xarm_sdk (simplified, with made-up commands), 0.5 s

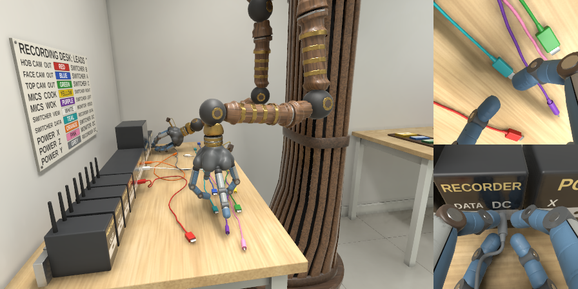R 684 -401 44, 91 -4 -42, -33 -69 -64, 26, tips 0 -23 179, 22 0 179, 0 23 179, -22 0 178. L 435 395 54, 1 0 -100, -100 -8 -1, 28, tips 0 24 163, 146 0 158, 0 -24 163, -146 0 158. Base. Camera 535 1170 436, -14 -96 -25, -99 15 -3
right.set_servo_cartesian([683.9, -400.6, 44.1, -123.4, -40.1, -69.8])
right.set_gripper_position(115)
right.move_thumb(0.0, -23.4, 179.0)
right.move_index(22.3, 0.1, 178.7)
right.move_middle(-0.3, 22.6, 178.6)
right.move_ring(-22.5, -0.2, 178.4)
left.set_servo_cartesian([434.6, 395.4, 54.2, -179.7, 0.2, -85.3])
left.set_gripper_position(123)
left.move_thumb(0.0, 23.9, 163.2)
left.move_index(146.0, 0.1, 157.6)
left.move_middle(-0.2, -23.9, 162.9)
left.move_ring(-145.8, 0.3, 157.8)
base.move(0.0, 0.0, 0.0)

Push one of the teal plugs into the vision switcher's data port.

right.set_servo_cartesian([673.3, -400.3, 51.3, -123.4, -40.1, -69.8])
right.set_gripper_position(119)
right.move_thumb(0.0, -23.0, 178.9)
right.move_index(23.4, 0.1, 178.2)
right.move_middle(-0.4, 24.5, 178.9)
right.move_ring(-23.5, -0.2, 178.6)
left.set_servo_cartesian([434.7, 395.4, 54.2, -179.7, 0.3, -85.3])
left.set_gripper_position(122)
left.move_thumb(0.0, 23.9, 163.3)
left.move_index(146.3, 0.1, 157.8)
left.move_middle(-0.2, -24.2, 163.1)
left.move_ring(-145.6, 0.4, 158.0)
